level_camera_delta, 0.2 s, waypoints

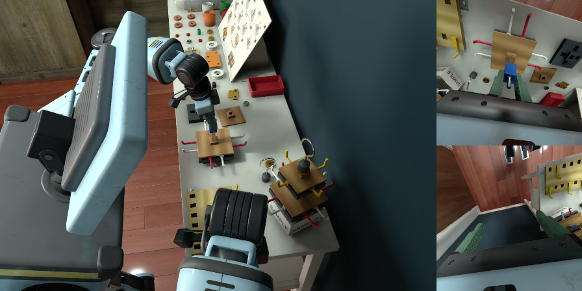R 13 655 266, 0 100 0, -13 0 99, 110. L -49 835 840, 21 98 3, -12 0 99, 23. Base. Camera 1837, -3 75 66, 100 3 0

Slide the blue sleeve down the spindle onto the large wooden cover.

R500500500 L500528500500500500478 B500500500
